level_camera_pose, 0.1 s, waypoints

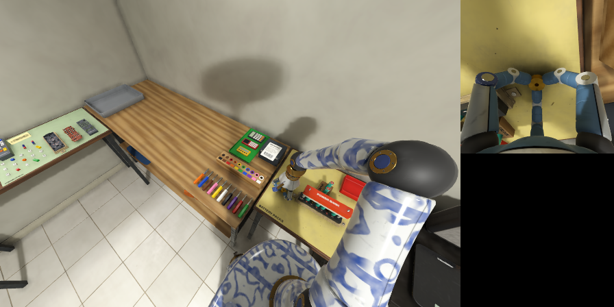R 266 717 345, 0 100 0, -5 0 100, 20, tips 0 -19 132, 16 8 132, -15 8 132. Base. Camera 1504, 0 77 63, 100 0 0
R567679336500600500495500600020t500500500i500500500m500500500 B500500500

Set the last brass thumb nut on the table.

R567680336501600500495500600006t500506497i491495495m508496495 B500501500
